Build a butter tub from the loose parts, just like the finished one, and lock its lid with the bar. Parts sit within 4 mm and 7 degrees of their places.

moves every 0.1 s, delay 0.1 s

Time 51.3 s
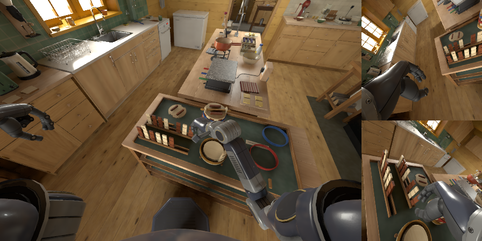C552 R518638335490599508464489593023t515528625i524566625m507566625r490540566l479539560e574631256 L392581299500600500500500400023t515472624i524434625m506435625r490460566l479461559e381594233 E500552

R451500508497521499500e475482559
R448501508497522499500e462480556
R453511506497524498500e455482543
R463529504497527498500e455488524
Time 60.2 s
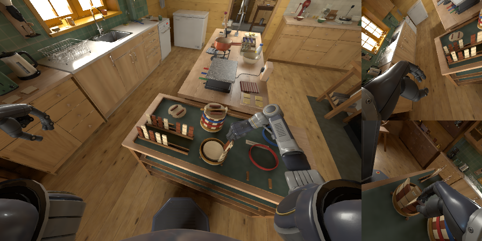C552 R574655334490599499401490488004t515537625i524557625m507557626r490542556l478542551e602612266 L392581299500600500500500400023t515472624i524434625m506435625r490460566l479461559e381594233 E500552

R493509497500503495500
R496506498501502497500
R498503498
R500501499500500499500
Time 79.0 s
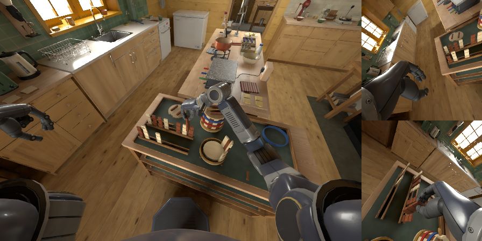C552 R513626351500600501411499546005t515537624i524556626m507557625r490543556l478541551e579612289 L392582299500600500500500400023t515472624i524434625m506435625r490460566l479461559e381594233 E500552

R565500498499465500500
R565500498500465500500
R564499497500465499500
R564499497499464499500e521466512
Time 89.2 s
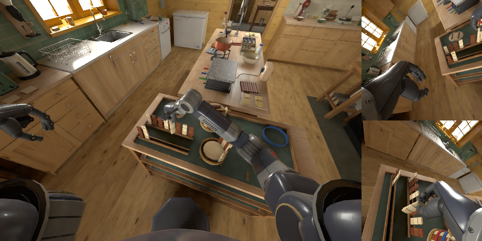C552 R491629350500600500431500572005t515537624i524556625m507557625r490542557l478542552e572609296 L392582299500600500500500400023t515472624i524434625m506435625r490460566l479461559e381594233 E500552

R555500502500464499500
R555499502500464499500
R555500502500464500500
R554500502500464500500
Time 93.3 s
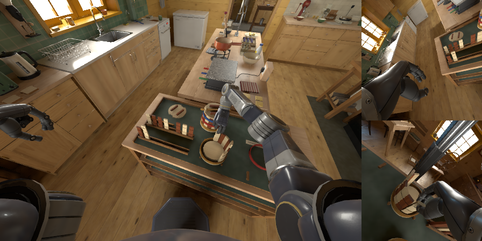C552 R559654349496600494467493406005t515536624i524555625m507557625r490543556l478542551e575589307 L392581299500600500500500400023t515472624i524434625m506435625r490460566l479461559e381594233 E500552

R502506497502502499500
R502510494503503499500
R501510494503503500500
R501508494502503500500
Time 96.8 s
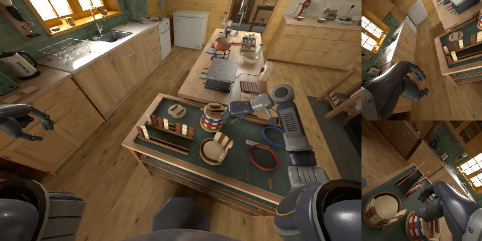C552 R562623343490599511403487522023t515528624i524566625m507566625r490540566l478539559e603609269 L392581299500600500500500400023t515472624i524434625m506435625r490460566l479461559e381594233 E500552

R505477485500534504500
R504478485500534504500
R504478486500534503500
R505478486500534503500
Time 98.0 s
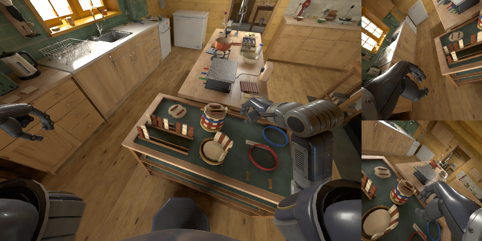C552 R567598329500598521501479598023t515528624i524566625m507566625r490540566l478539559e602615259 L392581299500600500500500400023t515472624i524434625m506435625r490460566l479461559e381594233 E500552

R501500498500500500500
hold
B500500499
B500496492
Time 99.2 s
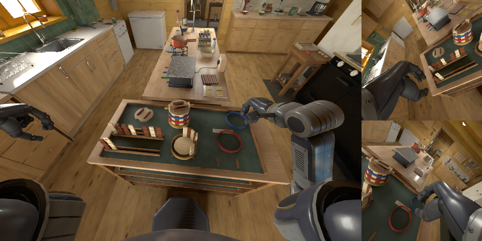C552 R568598329499598521501479598023t515528624i524566625m507566625r490540566l478539559e599615261 L392581299500600500500500400023t515472624i524434625m506435625r490460566l479461559e378594229 E500552

B496467434
B496471442
B497477453
B499483466
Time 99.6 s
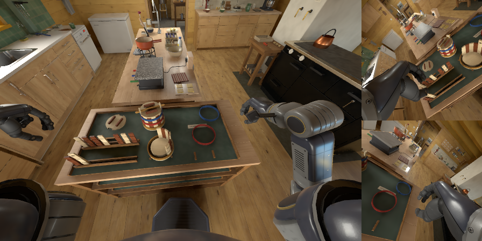C552 R567598329499598521501479598023t515528624i524566625m507566625r490540566l478539559e599615260 L392581299500600500500500400023t515472624i524434625m506435625r490460566l479461559e379594231 E500552

B500490481
hold
hold
hold
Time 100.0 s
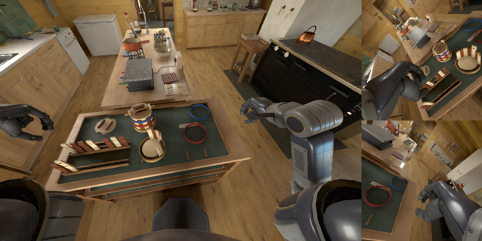C552 R567598329499598521501479598023t515528624i524566625m507566625r490540566l478539559e601615259 L391581299500600500500500400023t515472624i524434625m506435625r490460566l479461559e380594233 E500552

hold
hold
hold
hold
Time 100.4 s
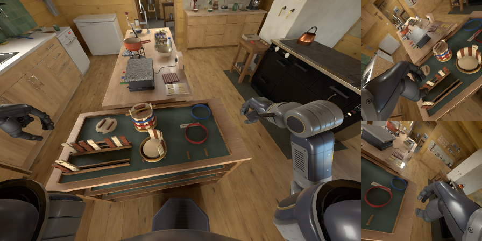C552 R568598329500598521501479598023t515528624i524566625m507566625r490540566l478539559e602615259 L392581299500600500500500400023t515472624i524434625m506435625r490460566l479461559e381594233 E500552

hold
hold
hold
hold
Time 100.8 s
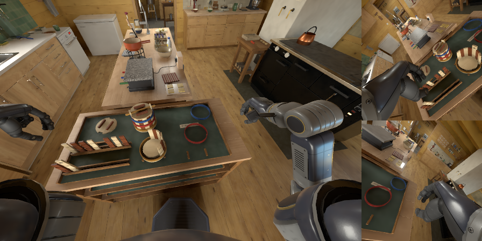C552 R567598329500598521501479598023t515528624i524566625m507566625r490540566l478539559e602615259 L392581299500600500500500400023t515472624i524434625m506435625r490460566l479461559e381594233 E500552

hold
hold
hold
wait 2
L500502498
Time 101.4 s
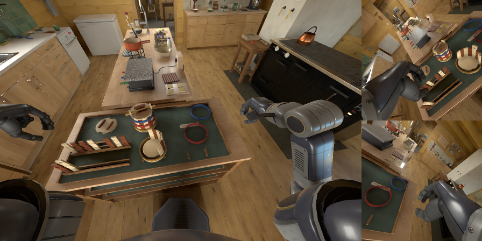C552 R567598329500598521501479598023t515528624i524566625m507566625r490540566l478539559e602615259 L392581299500600500500500400023t515472624i524434625m506435625r490460566l479461559e381594233 E500552

L499505497499499499500
L498509496498498498500
L497513495498498497500e505507490
L496517494498498496500e507509486
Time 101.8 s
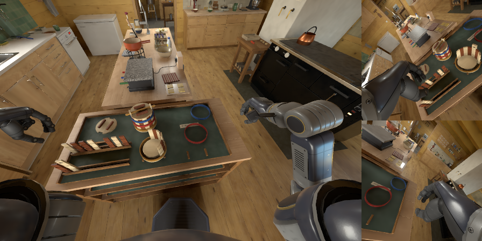C552 R567598329500598521501479598023t515528624i524566625m507566625r490540566l478539559e602615259 L391585298502600498502498400023t515472624i524434625m506435625r490460566l479461559e382596232 E500552

L496520493498497495500e510511486
L496524492497496494500e512514485
L497527491497496493500e514515484
L498530490497496493500e517517482
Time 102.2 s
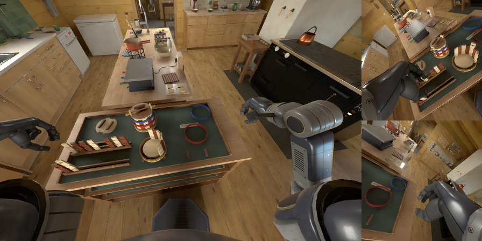C552 R567598329500598521501479598023t515528624i524566625m507566625r490540566l478539559e602615259 L389594296511599494506494400023t515472624i524434625m506435625r490460566l479461559e386601226 E500552

L500533489497495492500e520518482
L503535489498495491500e523520482
L506537489499495490500e526520482
L509538491499495490500e529520484
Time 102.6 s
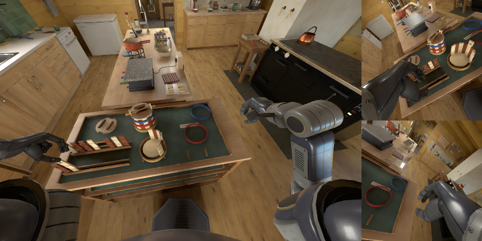C552 R567598329500598521501479598023t515528624i524566625m507566625r490540566l478539559e602614259 L390609292524597492512489401023t515472624i524434625m506435625r490460566l479461559e395609218 E500552

L513539493500496489500e533521487
L517539495501496488500e536521489
L521537498502496488500e538521492
L525534502504496489500e540521496
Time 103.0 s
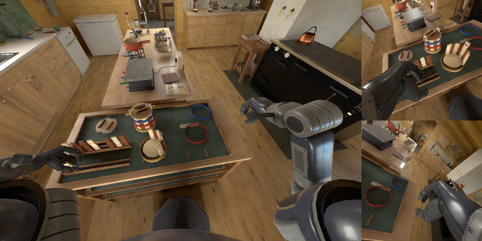C552 R567598329500598521501479598023t515528624i524566625m507566625r490540566l478539559e602615259 L397626289542591494516487402023t515472624i524434625m506435625r490460566l479461559e409618212 E500552

L527530508506496489500e541520501
L530526513507496488500e541519506
L531521518507497489500e540517511
L532515522507497490500e537514515
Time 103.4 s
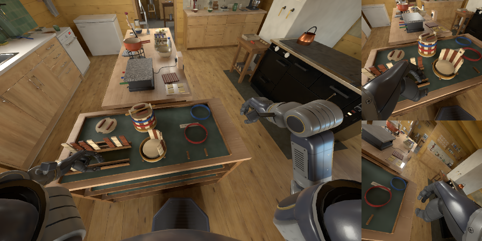C552 R567598329500598521501479598023t515528624i524566625m507566625r490540566l478539559e602614259 L410639295557582505520492402023t515472624i524434625m506435625r490460566l479461559e427627212 E500552

L532509526507498490500e534512517
L532504528507498491500e529510520
L531499529506499491500e525509521
L530495528506500492500e521507522
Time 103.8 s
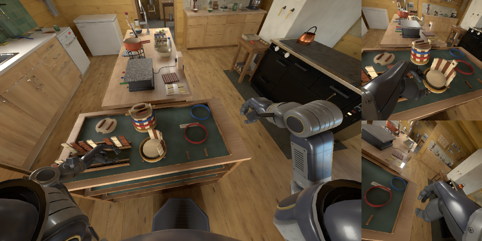C552 R567598329500598521501479598023t515528624i524566625m507566625r490540566l478539559e602615259 L424642307568572515523499403023t515472624i524434625m506435625r490460566l479461559e442632220 E500552

L529492528505501493500e517505523
L527488529504502493500e513504524
L526485529504502494500e509503525
L523482529504502496500
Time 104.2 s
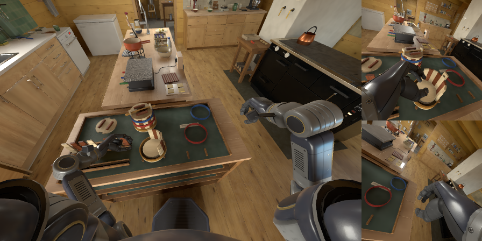C552 R567598329500598521501479598023t515528624i524566625m507566625r490540566l478539559e602615259 L437638320576563518521504402023t515472624i524434625m506435625r490460566l479461559e449635230 E500552

L519478529505502498500
L517476528505503499500e499501527
L513476527505503501500e495500526
L509475525505502503500e491499525
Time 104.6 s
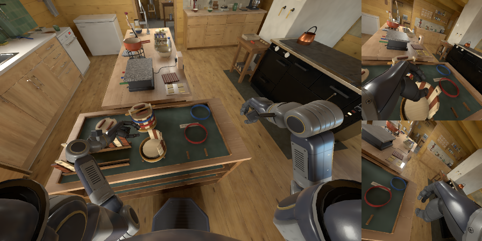C552 R567598329500598521501479598023t515528624i524566625m507566625r490540566l478539559e602615259 L445628333578559520517510402023t515472624i524434625m506435625r490460566l479461559e451636241 E500552

L508475524505502504500e489499524
L505475522504501505500e485498524
L502477519504501507500e482496522
L499479517503501508500e479495519
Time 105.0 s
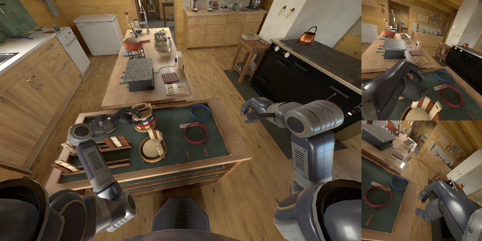C552 R567598329500598521501479598023t515528624i524566625m507566625r490540566l478539559e602614259 L448618344574564521514517402023t515472624i524434625m506435625r490460566l479461559e446635252 E500552

L497482515502501509500e477494517
L495485512502500510500e475493515
L494489510501499511500e474493512
L492492509500499512500e473492509
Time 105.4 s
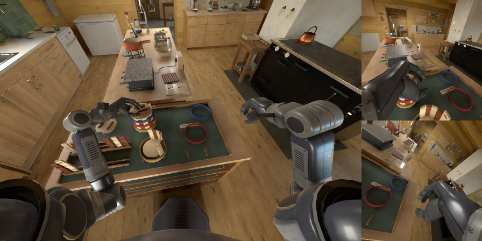C552 R567598329500598521501479598023t515528624i524566625m507566625r490540566l478539559e602615258 L446611351564573523510521403023t515472624i524434625m506435625r490460566l479461559e436633259 E500552

L490495507499499512500e472490507
L488499504498498512500e472490504
L486503502498498512500e472490501
L484505501497498512500e472489499
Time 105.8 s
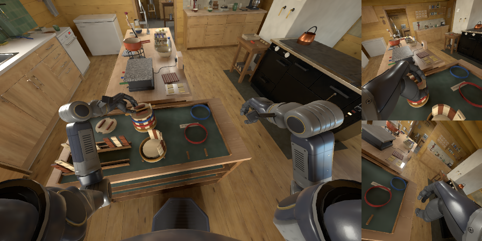C552 R567598329500598521501479598023t515528624i524566625m507566625r490540566l478539559e602615258 L441610354549584522508521403023t515472624i524434625m506435625r490460566l479461559e424629262 E500552

L483507499496498512500e473488497
L482509498496497512500e475488495
L481511496496497511500e476489494
L481512494495497510500e477489493
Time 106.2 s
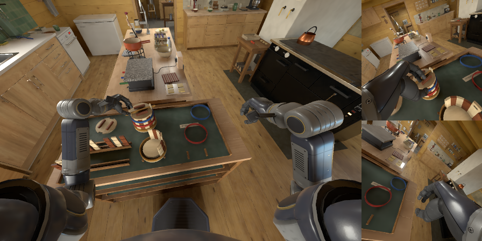C552 R567598329500598521501479598023t515528624i524566625m507566625r490540566l478539559e602615258 L433615354532593518508517402023t515472624i524434625m506435625r490460566l479461559e412624261 E500552

L481513493495497510500e479488492
L481514493495497510500e481488491
L481514491495497509500e482489491
L481513491495497508500e484489491
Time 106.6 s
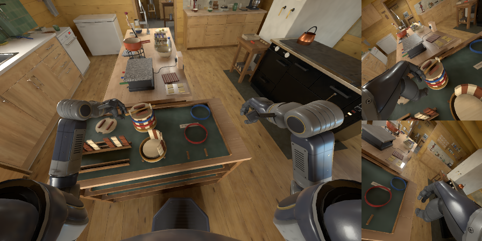C552 R567598329500598521501479598023t515528624i524566625m507566625r490540566l478539559e602615258 L424621351518598512511510401023t515472624i524434625m506435625r490460566l479461559e403619257 E500552

L483513490495497507500e486490491
L485512490495498507500e488491492
L486511491496498506500e489492492
L487509492497498505500e491492493
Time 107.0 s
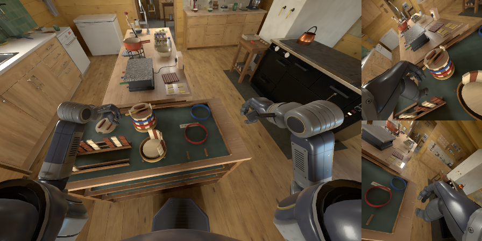C552 R567598329500598521501479598023t515528624i524566625m507566625r490540566l478539559e602615259 L416627347507600505514504401023t515472624i524434625m506435625r490460566l479461559e397615252 E500552

L489508492497498504500e493494494
L491506492497499503500e494495496
L493505494498499502500e496496497
L496503496499499502500e497497498
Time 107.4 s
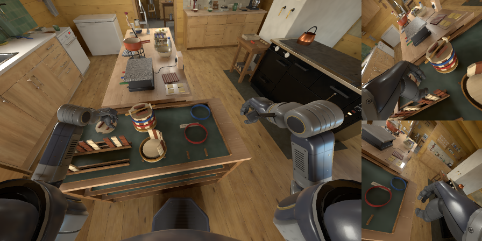C552 R567598329500598521501479598023t515528624i524566625m507566625r490540566l478539559e602614259 L411630344501600501516501401023t515472624i524434625m506435625r490460566l479461559e394612249 E500552

L498501497
hold
hold
L500500499
L500502499
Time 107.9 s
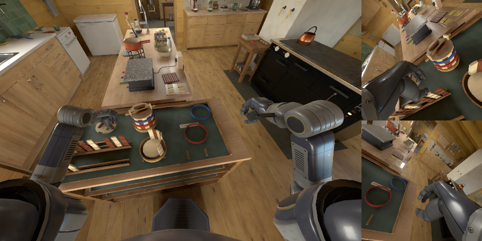C552 R567598329500598521501479598023t515528624i524566625m507566625r490540566l478539559e602615259 L410631343500600500517500401023t515472624i524434625m506435625r490460566l479461559e393612248 E500552

L499508499499500500500
L499529499
L500550499
L501556498e521520483
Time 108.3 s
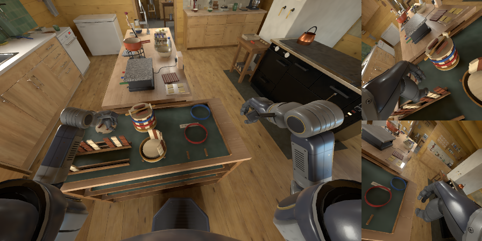C552 R567598329500598521501479598023t515528624i524566625m507566625r490540566l478539559e602615259 L410637343500600499517499401023t515472624i524434625m506435625r490460566l479461559e395614247 E500552

L501549498
L500537499
L500526499
L500513499
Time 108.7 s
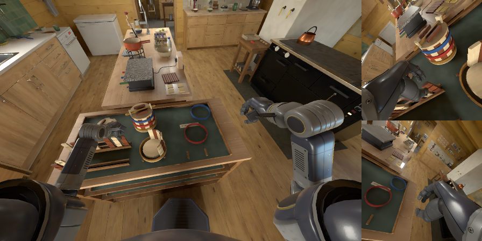C552 R567598329500598521501479598023t515528624i524566625m507566625r490540566l478539559e602614259 L410658343500600499517499401023t515472624i524434625m506435625r490460566l479461559e403622241 E500552

L500504498
hold
L500499499
hold
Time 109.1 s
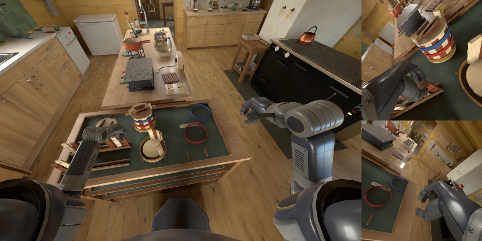C552 R567598329500598521501479598023t515528624i524566625m507566625r490540566l478539559e602614259 L410662343500600500517500401023t515472624i524434625m506435625r490460566l479461559e405623240 E500552

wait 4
L499499499
hold
hold
hold
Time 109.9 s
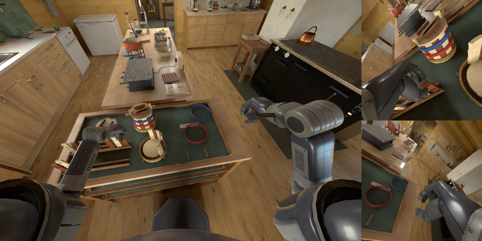C552 R567598329500598521501479598023t515528624i524566625m507566625r490540566l478539559e602614259 L410662343500600500517500401023t515472624i524434625m506435625r490460566l479461559e405623240 E500552

Lt500494500i500505500m500504500
hold
Li500505500m500504500
Lt500495500i500505500m500504500
Lt500496500i500505500m500504500
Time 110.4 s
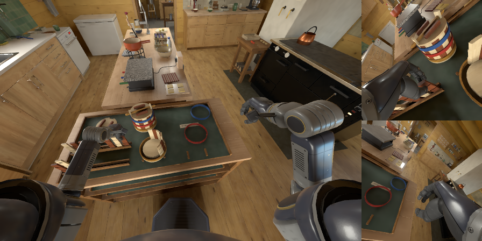C552 R567598329500598521501479598023t515528624i524566625m507566625r490540566l478539559e602614259 L410662343500600499517500401013t515467624i524439625m506439625r490460566l479461559e405623240 E500552

Lt500495500i500505500m500504500
Lt500495500i500506500m500505500
Lt500498500i500501500m501500500
Lt500494498i499503499m500501499
